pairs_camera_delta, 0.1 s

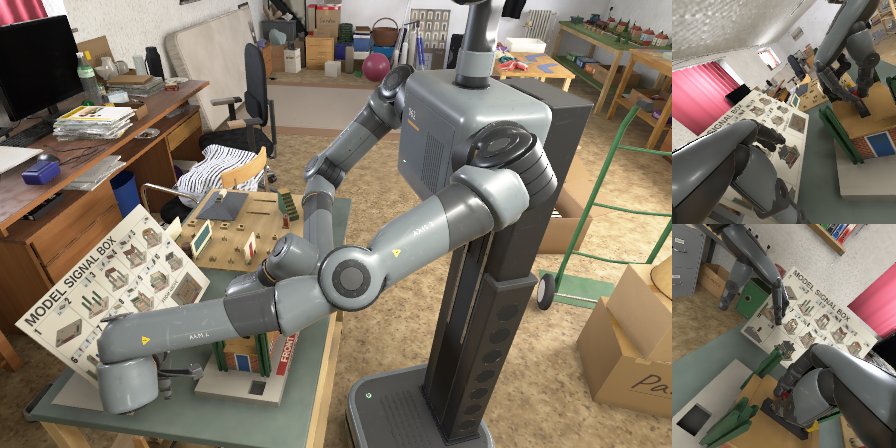R -202 214 886, -7 81 58, -99 -13 6, 1, tips 17 36 123, 24 53 125, 6 55 124, -14 43 56. L -339 274 786, -10 65 75, 34 73 -59, 96, tips 17 13 122, 29 -106 123, 6 -107 125, -18 -107 121. Base. Camera 829, 1 -82 -57

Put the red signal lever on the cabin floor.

R: position x=+0 y=+3 z=+2 grip=-1 thumb thumb_x=+1 thumb_y=+15 thumb_z=-5 index index_x=+0 index_y=-6 index_z=-2 middle middle_x=+0 middle_y=-9 middle_z=-5 ring ring_x=+0 ring_y=+0 ring_z=+0 | L: position x=+0 y=+0 z=+0 | base forward=+0 left=+0 turn_left=+0.0
